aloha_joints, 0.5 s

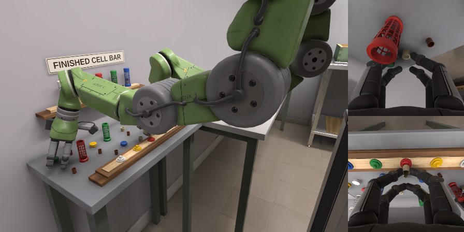R joints -32 -11 42 86 126 124 74, 487 0 863, 34 0 -94, -1 100 0, 9, tips 19 -11 145, 18 13 146, -18 4 143, -18 -4 143. L joints 0 7 51 41 16 -103 -5, 622 265 826, 21 28 -94, -80 60 0, 16, tips 18 16 147, 18 -16 147, -18 -16 147, -18 16 147. Torso joints 697. Base. Camera 29 509 1191, 51 -77 -38, -83 -55 -1
[-0.006, 0.115, 0.886, 0.711, 0.279, -1.803, -0.082, 0.13, 0.018, 0.016, 0.147, 0.018, -0.016, 0.147, -0.018, -0.016, 0.147, -0.018, 0.016, 0.147, -0.553, -0.189, 0.741, 1.493, 2.205, 2.165, 1.299, 0.07, 0.019, -0.011, 0.145, 0.018, 0.013, 0.146, -0.018, 0.004, 0.143, -0.018, -0.004, 0.143, 0.697, 0.000, 0.000, 0.000]

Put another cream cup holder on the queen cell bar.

[-0.006, 0.117, 0.885, 0.710, 0.279, -1.803, -0.083, 0.00, 0.018, -0.002, 0.139, 0.018, 0.009, 0.135, -0.018, 0.009, 0.135, -0.018, -0.009, 0.135, -0.552, -0.185, 0.719, 1.492, 2.223, 2.136, 1.319, 0.00, 0.019, 0.024, 0.120, 0.018, -0.037, 0.104, -0.018, -0.036, 0.108, -0.018, 0.036, 0.108, 0.697, 0.000, 0.000, 0.000]
